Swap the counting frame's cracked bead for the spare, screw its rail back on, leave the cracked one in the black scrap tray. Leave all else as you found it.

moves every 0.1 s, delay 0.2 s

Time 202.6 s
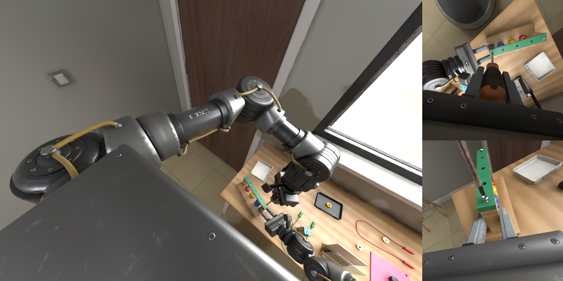C552 R565702296463547580591500542024e617620212 L565654295500600500510500600032e523560331

L500502500501544500500
L500503501500546500500e505486495
L500503501500547500500
L500504501500548500500
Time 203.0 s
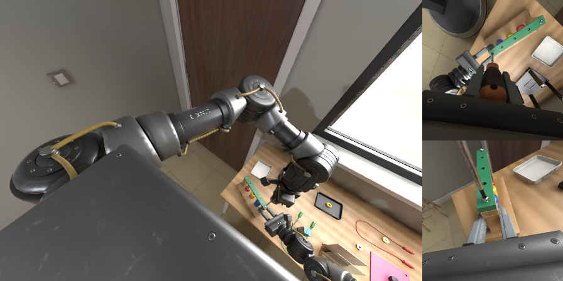C552 R565702297463547580591500542024e617620212 L565655295500600500545500589032e524558330

L500504500501547500500
L500504500500547500500e503496496
L500505501500547500500e500501498
L500505501500548500500e501505500
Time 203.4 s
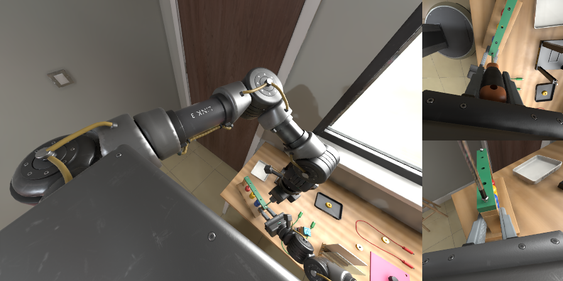C552 R565702297463547580591500542024e617620212 L566655295500600500589500546032e526553328

L500505500500552500500e501505499
L500504500500557500500e500506500
L500504500500560500500e501503499
L500504500500560500500e500502499
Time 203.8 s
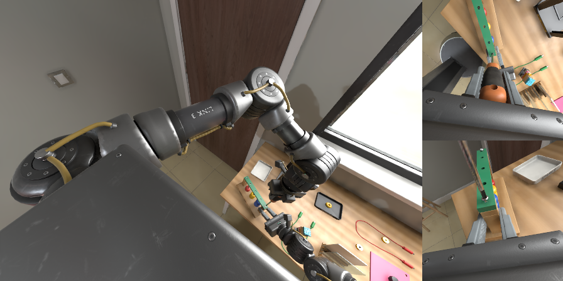C552 R565702297463547580591500542024e617620212 L566655295500600500599500483032e526553328

L500504500500560500500e501503499
L500504500500560500500e501503499
L500504500500560500500e501503499
L499504499500561500500e501500497
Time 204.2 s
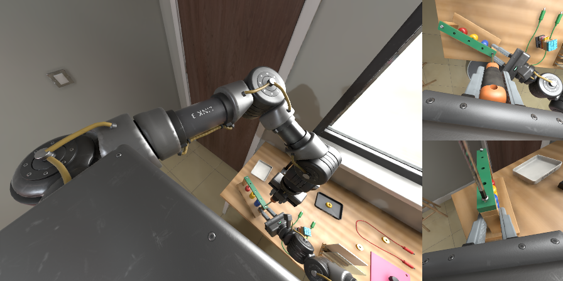C552 R565701297463547580591500541024e618620212 L566655295500600500556500417032e527552328

L499504499500561500500e501503499
L499504500500561500500e500502499
L499504500500561500500e501504500
L498504500500561500500e500505501
